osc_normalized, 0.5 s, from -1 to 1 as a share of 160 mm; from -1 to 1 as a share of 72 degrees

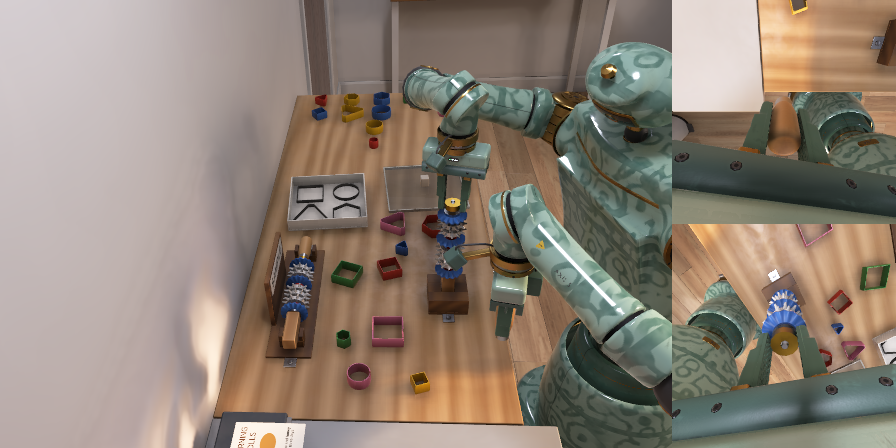R 447 -55 257, 1 1 -100, 85 -53 0, 29. L 456 198 203, 0 -1 -100, -49 -87 1, 27. Base. Camera 818 816 937, -13 -78 -61, -97 22 -6

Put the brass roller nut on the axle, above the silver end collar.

[0.000, -0.005, -0.022, -0.001, 0.009, -0.283, 1.00, 0.000, 0.000, 0.000, 0.000, 0.000, 0.000, 1.00, 0.000, 0.000, 0.000]
